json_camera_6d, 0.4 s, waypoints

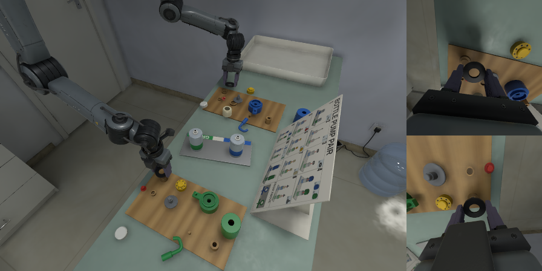R -157 130 771, 4 65 76, -92 -26 28, 51. L 144 -281 1098, -3 76 65, 91 29 -29, 49. Base. Camera 724, -4 -65 -76
{"right": {"position": [-0.157, 0.130, 0.771], "rotation": [-0.380, 0.711, -0.592, -0.924, -0.263, 0.279], "gripper": 0.051}, "left": {"position": [0.144, -0.281, 1.098], "rotation": [0.407, -0.583, 0.703, 0.913, 0.285, -0.291], "gripper": 0.049}, "base": [0.000, 0.000, 0.000]}

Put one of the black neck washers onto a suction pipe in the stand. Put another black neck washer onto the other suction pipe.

{"right": {"position": [-0.155, 0.043, 0.760], "rotation": [-0.381, 0.710, -0.592, -0.924, -0.264, 0.277], "gripper": 0.030}, "left": {"position": [0.097, -0.202, 0.959], "rotation": [0.405, -0.626, 0.666, 0.914, 0.286, -0.287], "gripper": 0.030}, "base": [0.000, 0.000, 0.000]}
